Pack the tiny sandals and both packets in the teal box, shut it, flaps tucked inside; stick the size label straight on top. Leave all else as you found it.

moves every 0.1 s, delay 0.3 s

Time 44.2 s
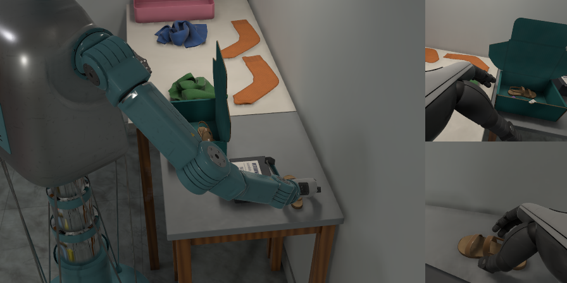C537 R562773553488571570599504513052t515514625i521581625m504581625e495697485 L437730640541567439417500444096t515512623i521394624m504394625e325701643

R500500500t500502500i500497500m500497500
Rt500505500i500495500m500495500
Rm500495500
Rt500504500i500495500m500495500
Rt500504500i500495500m500495500
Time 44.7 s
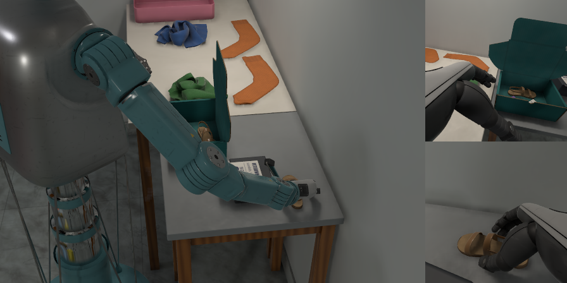C537 R562774553488571570599504513050t515515625i521579625m504580625e495697485 L437730640541567439417500444096t515512623i521394624m504394625e325701643

Rt500504500i500495500m500495500
Rt500504500i500495500m500495500
Rt500504500i500495500m500495500
Rt500504500i500495500m500499500
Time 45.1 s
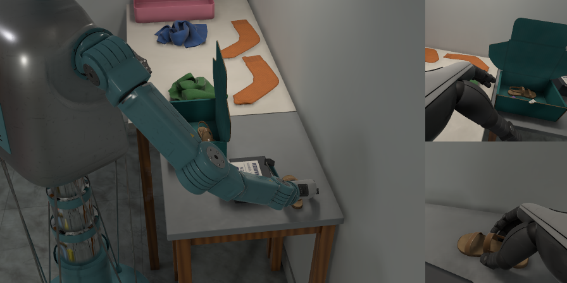C537 R562774553488571570599504513037t515521625i521572625m504573625e495697485 L437730640541567439417500444096t515512623i521394624m504394625e325701643

Rt500500499i500495500m500501500
Rt500504499i500499499m500498499
Rt500510498i499496499m500495499
Rt501516497i499493498m500494498
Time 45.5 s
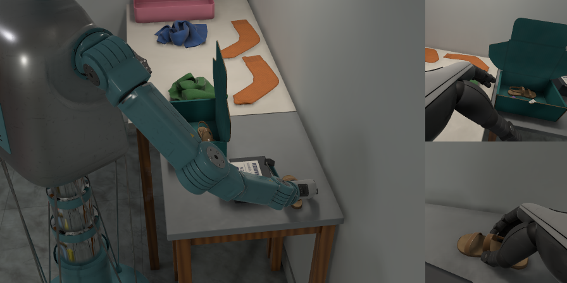C537 R562774553488571570599504513032t515523625i522568626m504570626e495697485 L437730640541567439417500444096t515512623i521394624m504394625e325701643

Ri499492498
Ri500491498m500494498
Rt501512497
Ri500491498m500494499
